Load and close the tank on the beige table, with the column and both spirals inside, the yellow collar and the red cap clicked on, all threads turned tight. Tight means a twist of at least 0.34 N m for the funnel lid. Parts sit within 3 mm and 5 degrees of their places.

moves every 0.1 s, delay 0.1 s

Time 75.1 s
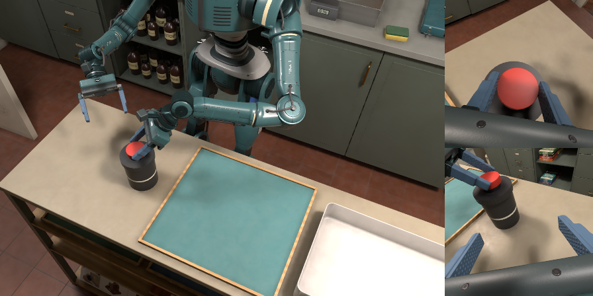C551 R410732475529547417406500467110e408728591 L437731439431570482475500597057e549703453

hold
hold
L500500501500500500518
hold
hold
hold
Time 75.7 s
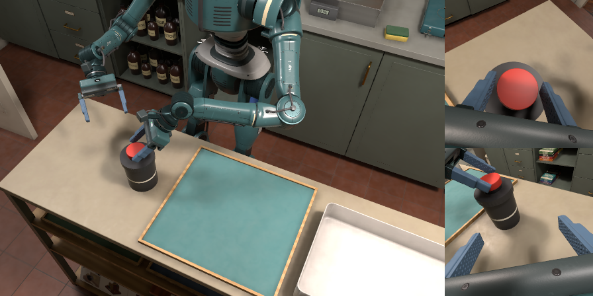C551 R410732475529547417406500467110e408728591 L437732439430570482475500597069e549704454

hold
hold
L503496500
L508488502
L515479502
L523472500
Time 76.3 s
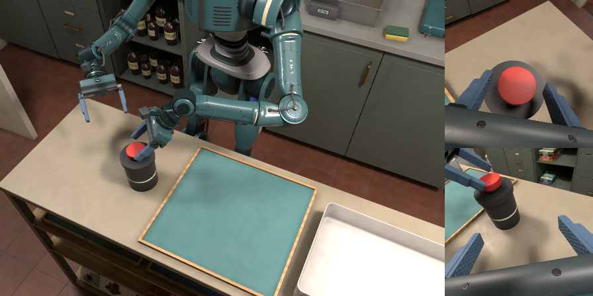C551 R410732475529547417406500467110e408728591 L439728440430570482475500597075e551703453

L531471496
L537475492
L540480488
L541483486
L540485486
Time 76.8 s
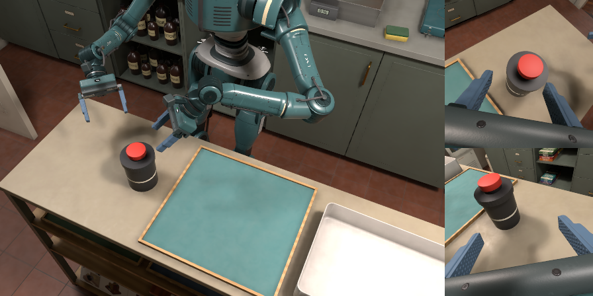C551 R410732475529547417406500467110e408728591 L458714436430570482475500597075e567695452

L539486486
L532488488
L523492492
L513496496
L505498498
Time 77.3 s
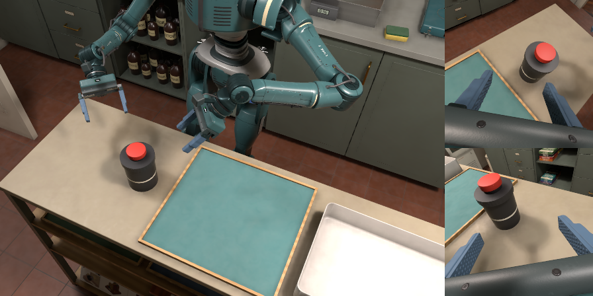C551 R410732475529547417406500467110e408728591 L476708430430570482475500597075e585686456

hold
hold
hold
hold
hold
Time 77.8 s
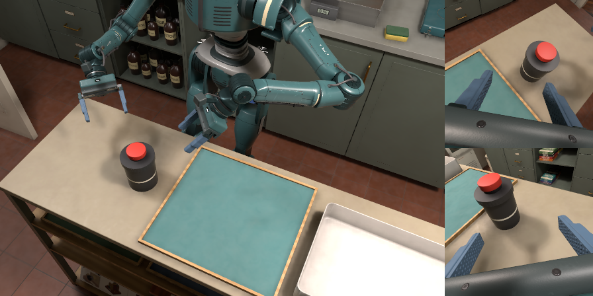C551 R410732475529547417406499467110e408728591 L476708430430570482475499597075e586686457

hold
hold
hold
